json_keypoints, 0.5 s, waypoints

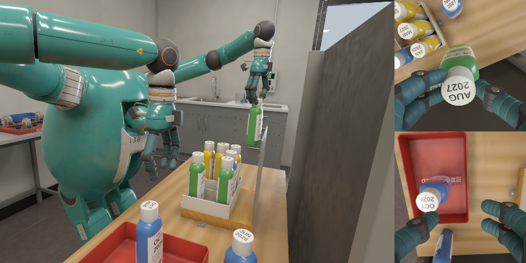R 390 -291 244, 0 0 -100, 1 100 0, 46, tips 0 -32 145, 12 31 147, -12 31 146. L 548 152 374, 1 0 -100, 49 87 0, 27, tips 0 22 145, 12 -21 146, -12 -22 146. Base. Camera 610 -700 441, -31 92 -23, 94 33 5
{"right": {"points": [390.1, -291.4, 363.5, 389.6, -324.0, 243.5, 390.4, -258.1, 243.6], "thumb": [0.0, -32.0, 145.5], "index": [11.5, 30.8, 146.6], "middle": [-11.5, 31.1, 146.5]}, "left": {"points": [547.2, 152.5, 493.8, 559.5, 172.8, 373.8, 536.4, 131.8, 373.7], "thumb": [0.0, 22.3, 144.9], "index": [11.5, -21.4, 146.2], "middle": [-11.5, -22.2, 146.2]}, "base": [0.0, 0.0, 0.000]}

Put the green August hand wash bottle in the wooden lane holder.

{"right": {"points": [389.9, -291.5, 364.0, 389.5, -324.2, 243.9, 390.4, -258.1, 244.1], "thumb": [0.0, -32.1, 145.4], "index": [11.5, 30.5, 146.6]}, "left": {"points": [463.8, 13.1, 537.6, 470.2, 27.7, 417.5, 458.6, -2.6, 417.6], "thumb": [0.0, 6.9, 139.3], "index": [11.5, -9.3, 142.5], "middle": [-11.5, -9.4, 142.1]}, "base": [-0.1, -0.1, 0.000]}
